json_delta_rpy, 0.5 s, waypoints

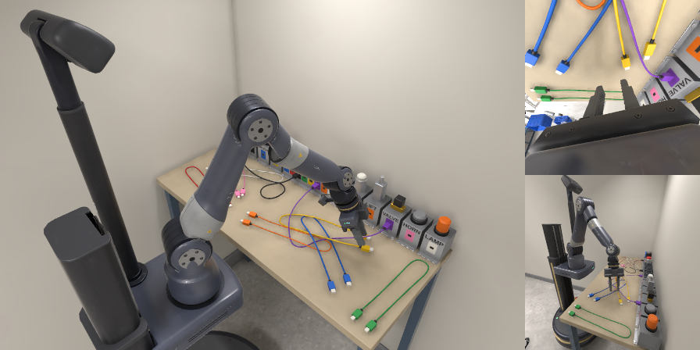R 517 -225 92, 20 -36 -91, 87 49 0, 32. Base. Camera -222 -645 939, 52 61 -60, 75 -66 -3

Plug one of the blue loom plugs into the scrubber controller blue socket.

{"arm": {"position": {"x": -78.1, "y": 4.0, "z": -8.2}, "rotation": {"roll": -0.3, "pitch": -0.1, "yaw": -34.4}}, "base": {"forward": 0.0, "left": 0.1, "turn_left": 0.0}}
